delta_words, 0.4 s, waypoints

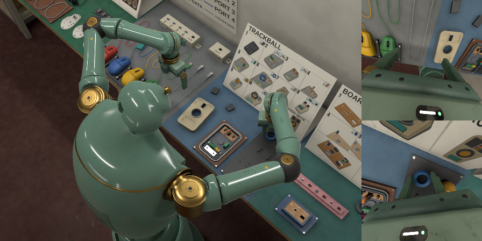R 219 1523 878, 0 100 0, 98 0 -20, 43. L -156 1398 1082, 1 100 0, 67 -1 -74, 110. Base. Camera 1551, -8 84 53, 100 9 0

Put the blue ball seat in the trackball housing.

R left 12 up 38 near 1 tipaway 0 close 10 L right 0
